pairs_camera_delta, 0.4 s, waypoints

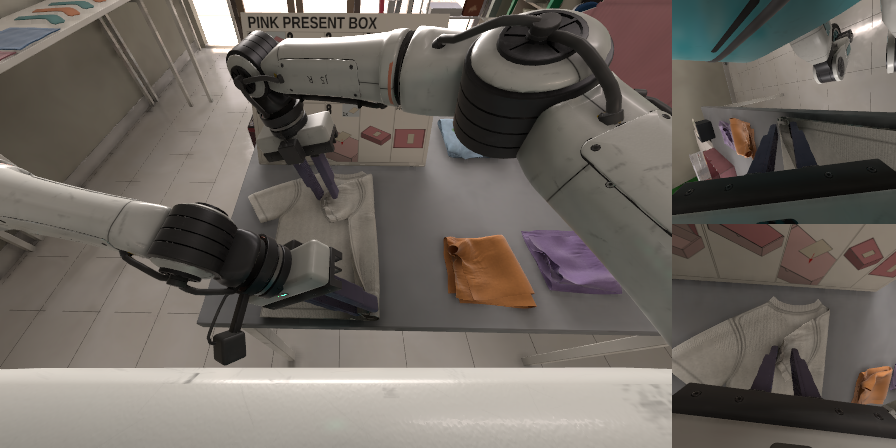R -20 -69 522, 33 55 77, 93 -5 -36, 24. L 41 129 386, 68 43 59, -73 38 57, 24. Base. Head 0 55. Camera 1219, 0 -57 -82

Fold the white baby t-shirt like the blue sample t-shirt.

R: position x=-22 y=+0 z=+3 rotation rx=+0.5 ry=-10.0 rz=+7.0 | L: position x=-14 y=+0 z=+0 rotation rx=+0.8 ry=-20.8 rz=+14.9 | base forward=+0 left=+0 turn_left=+0.0
